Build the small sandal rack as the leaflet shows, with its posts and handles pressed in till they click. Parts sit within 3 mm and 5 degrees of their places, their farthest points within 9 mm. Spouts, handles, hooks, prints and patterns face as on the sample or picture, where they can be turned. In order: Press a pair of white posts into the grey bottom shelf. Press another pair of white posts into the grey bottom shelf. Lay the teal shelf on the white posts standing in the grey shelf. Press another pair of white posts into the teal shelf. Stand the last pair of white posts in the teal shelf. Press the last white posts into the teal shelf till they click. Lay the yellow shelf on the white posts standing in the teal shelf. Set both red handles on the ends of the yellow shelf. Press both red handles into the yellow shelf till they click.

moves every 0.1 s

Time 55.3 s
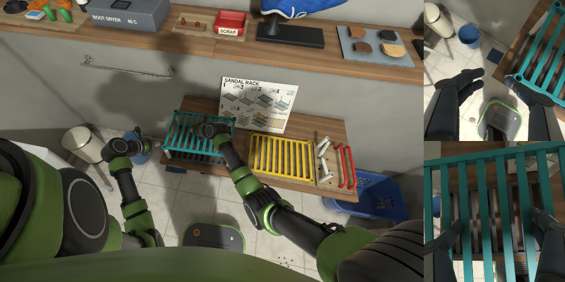C561 R493709377504589545598504483107t500438645i512564646m488560646e542648271 L429693350488588546597500526035t500527645i512475647m488475646e454656242

R501498499t500498500i500503500m500502500
R501497499t500497500i500503500m500503500
R501496499i500503500
R500493499t500498500i500501500m500502500
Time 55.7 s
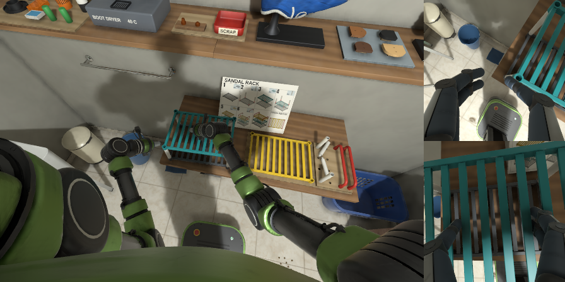C561 R493708377504589545598504483114t500435645i512567646m488564646e542648270 L428693350488588546597500526035t500527645i512475647m488475646e454656242

R500489499i500498500m500501500
R500483498 L503499499
R501478498 L508499501500501500500
R501471495 L517499505500502500500
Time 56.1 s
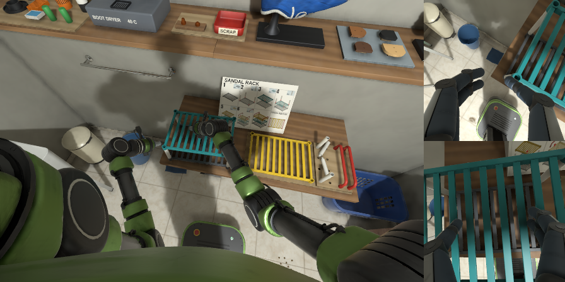C561 R493703377504589545598504483114t500434645i512565646m488565646e542648270 L430693350488588546597500525035t500527645i512475647m488475646e454656242

R500463491 L529498510500504500500
R508463483501498500500t500511501i500491501m500499501 L541497516500506500500
R523471474501495499500t500514501i500487501 L552496520500508500500
R540484467501492499500t500514500i500487500m500499500 L560496523500509500500
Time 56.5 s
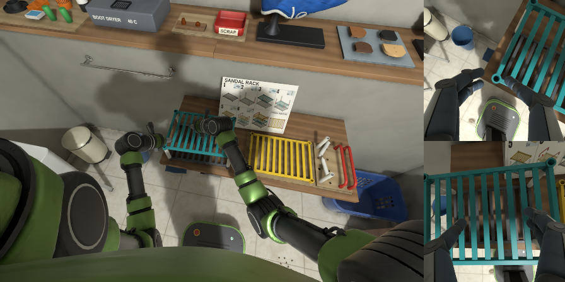C561 R497692371503589546599504486099t500444646i512556647m488564647e545650265 L444693356491588546598500518035t500527645i512475647m488475646e452656243

R552496464500489499500t500512500i500489500 L564496524500510500500
R557504462500488499500t500512500i500489500m500501500 L566496525500510500500
R559508462501488498500t500513500i500488500m500501500 L566496525500510500500
R559509462501488498500t500512500i500488500 L565496525501510499500
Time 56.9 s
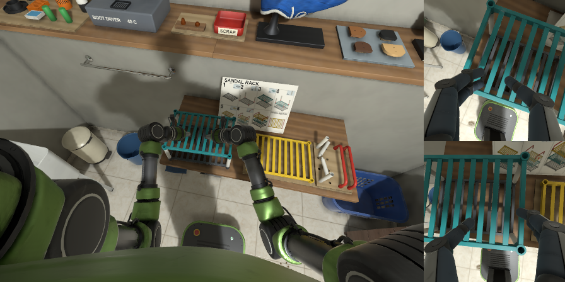C561 R515693359498589546600503500079t500459645i512543647m488565647e553655251 L465692365496589546600501507035t500527645i512475647m488475646e449657251

R559509462501488498500t500512500i500488500 L565496525501510499500
R555509464501488498500t500512500i500488500 L564496525500510499500
R549508468500490498500t500507500i500488500 L564496525500510499500
R539506475500492499500t500505500i500495500 L564496525500510499500
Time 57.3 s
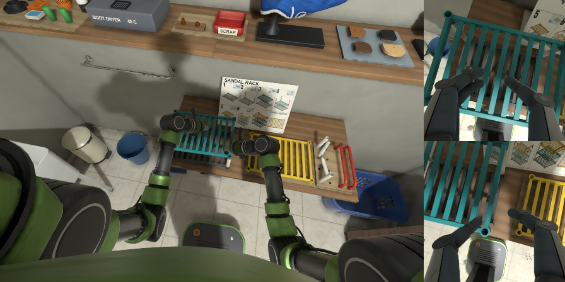C561 R533696347493588547599501513060t500470646i512530647m488565647e557656238 L487691373501589547600501496035t500527645i512475647m488475646e451656263

R528504482500494499500t500503500i500494500 L564496525500509499500
R517503488t500512497i500492498m500489502 L561496524500509500500
Rt500502500i500497500m500497500 L554496521500508500500
Rm500490500 L543497516501507499500
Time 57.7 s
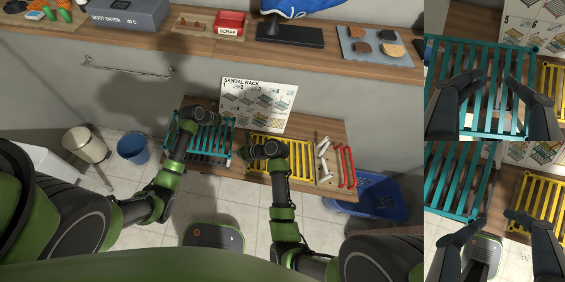C561 R538697343491588547599500517048t500477644i512524646m488559647e558657234 L507690381506589546599501486035t500527645i512475647m488475646e457653276

Rm500491499 L530497511501505499500
Ri500501500m500490499 L518498505
Rm500489500 L508498502
Rm500488500
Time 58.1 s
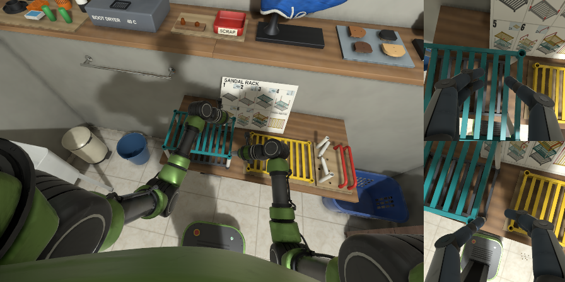C561 R538697343492588546599500517046t500474645i512526647m488548647e558657234 L514690383508588546598500483035t500527645i512475647m488475646e460651280

Rm500488500
Rm500488500
Rm500488500
Rm500488500
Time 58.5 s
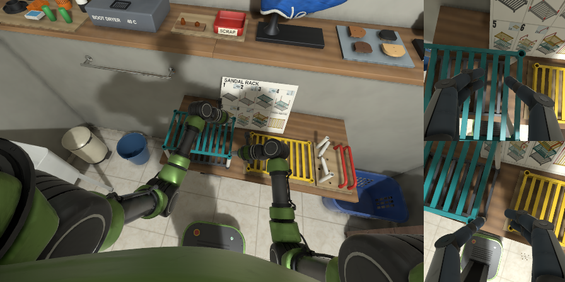C561 R538697343492588546599500517039t500474645i512526647m488534647e558657234 L514690383508588546598500483035t500527645i512475647m488475646e460651281

Rt500510497i500492498m500493499
Rt500499500i500500501m500497500 B501499497
Ri500501500m500497500 B505496488
B510492476
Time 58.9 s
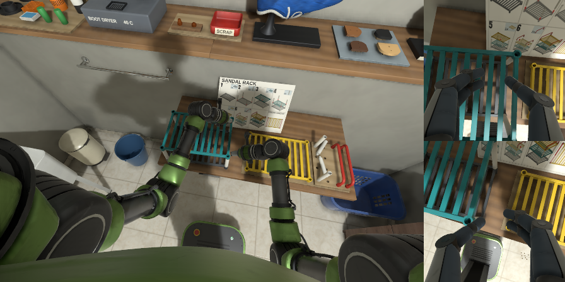C561 R539697344492588547599500517035t500474645i512524647m488528647e558657235 L514689384508588546598500483035t500527645i512475647m488475646e460651281

Ri500502500m500497500 B515488464
B520484452
B524480442
B526478435
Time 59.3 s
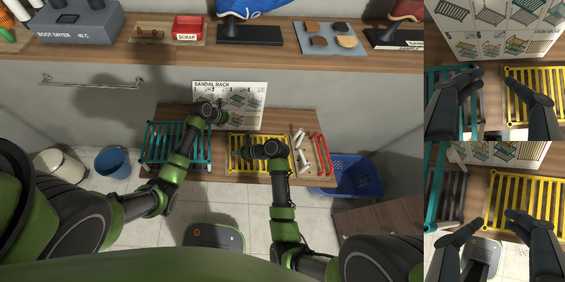C561 R539697343492588546599500517036t500473645i512525647m488526646e557657234 L514690384508588546598500483035t500527645i512475647m488475646e458651278

B528476430
B529474426
B530474424
B529474425
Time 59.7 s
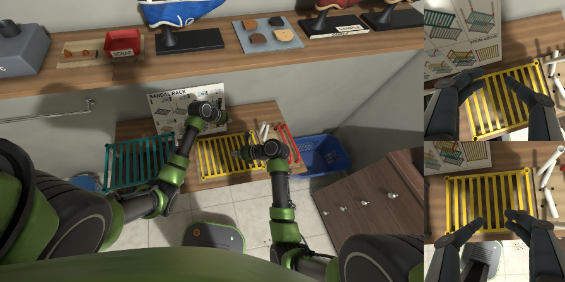C561 R538697343492588546599500517036t500473645i512525647m488526646e556657234 L514689383508588546598500483035t500527645i512475647m488475646e457651278

B528476429
B526478435
B524480442
B520483451
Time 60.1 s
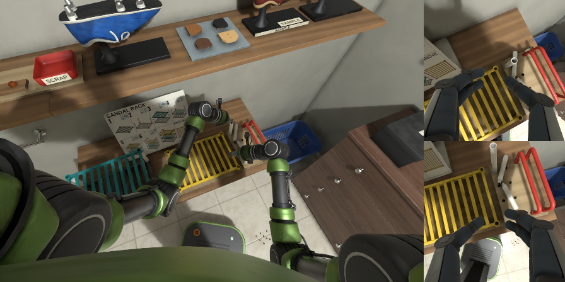C561 R538697342491588546599500517036t500473645i512525647m488526646e556656233 L514690383508588546598500483035t500527645i512475647m488475646e457651278

B515488462
B510492474
B505496487
hold
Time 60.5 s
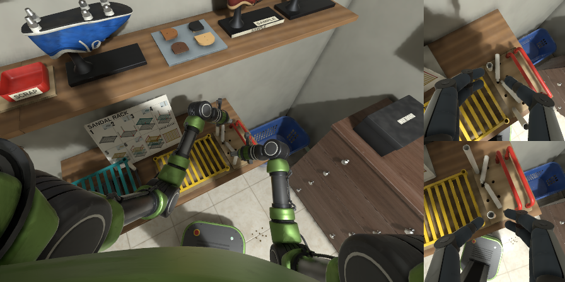C561 R538697342491588546599501517036t500473645i512525647m488526646e556656233 L513689383508588546598500483035t500527645i512475647m488475646e459651280

hold
hold
hold
hold
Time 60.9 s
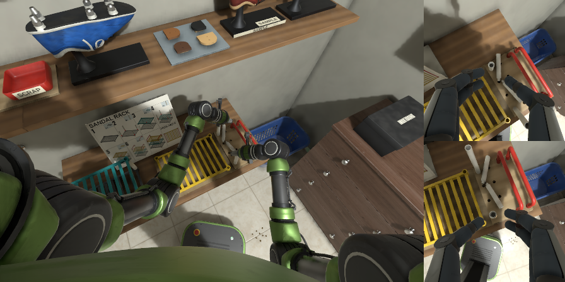C561 R539697343492588546599500517036t500473645i512525647m488526646e558657234 L514689383508588546598500483035t500527645i512475647m488475646e461651281

hold
hold
hold
hold
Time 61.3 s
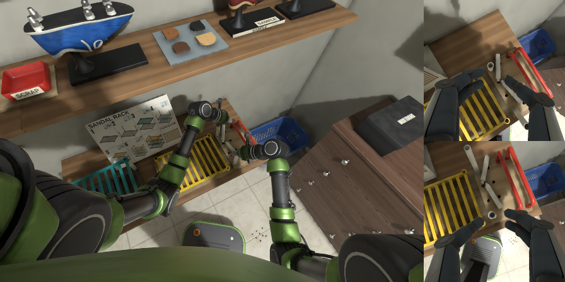C561 R538697343492588546599500517036t500473645i512525647m488526646e557657234 L514689383508588546598500483035t500527645i512475647m488475646e460651281

hold
hold
hold
R500502500 L500503501
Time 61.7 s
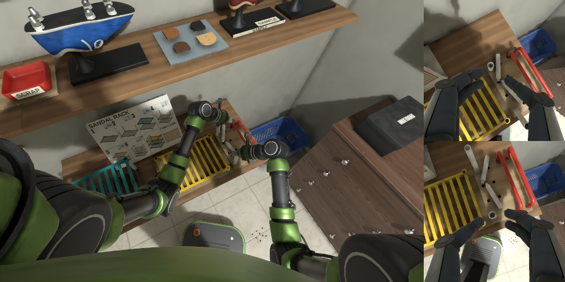C561 R538697343492588546599500517036t500473645i512525647m488526646e558657234 L514690383508588546598500483035t500527645i512475647m488475646e460651281

R499505500 L499507504
R497512501 L498516509
R495518503 L498525514
R494526505500499500500 L497533518
